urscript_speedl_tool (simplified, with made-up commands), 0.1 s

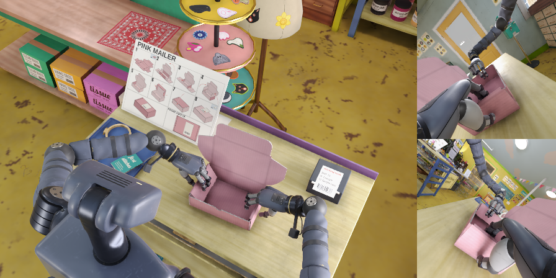R 174 1288 774, -37 90 23, -81 -44 38, 39, tips 15 20 124, 24 74 125, 6 74 125, -9 40 65, -22 39 59. L -17 1282 867, 36 92 -17, -83 40 40, 27, tips 15 -26 125, 23 -68 126, 6 -68 126, -10 -40 66, -21 -39 60. Base. Camera 2190, 1 76 64, 100 -1 0

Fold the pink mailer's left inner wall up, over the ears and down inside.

right: speedl(in_tool([0.000, 0.000, 0.000, 0.00, 0.00, 0.00]), a=5)
right: rq_move(150)
right: set_thumb([0.000, 0.000, 0.000])
right: set_index([0.000, 0.000, 0.000])
right: set_middle([0.000, 0.000, 0.000])
right: set_ring([0.000, 0.000, 0.000])
right: set_little([0.000, 0.000, 0.000])
left: speedl(in_tool([-0.002, 0.004, 0.008, 0.00, 0.00, 0.00]), a=5)
left: rq_move(228)
left: set_thumb([0.000, -0.030, -0.005])
left: set_index([0.000, 0.000, 0.000])
left: set_middle([0.000, 0.000, 0.000])
left: set_ring([0.000, 0.000, 0.000])
left: set_little([0.000, 0.000, 0.000])
set_base([0.000, 0.000, 0.00])
